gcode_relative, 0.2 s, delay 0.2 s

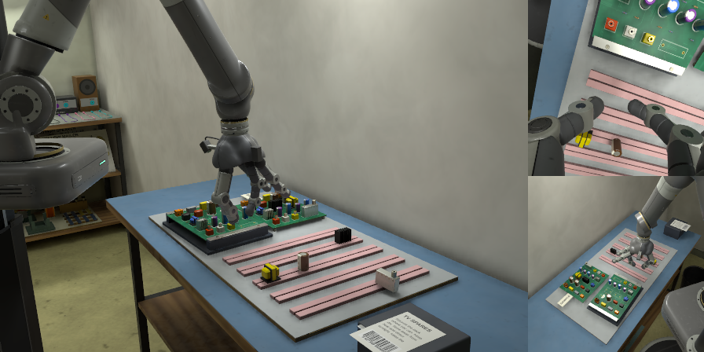R 459 117 920, 3 3 -100, 60 80 4, 30, tips 0 -28 175, 30 125 157, 0 25 178, -30 121 160. Base. Camera 580 -985 1301, -6 96 -27, 100 5 -3

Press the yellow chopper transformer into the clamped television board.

G91 G1 X21.1 Y-40.6 Z-1.9 A-0.2 B0.2 C-5.7 S29.9
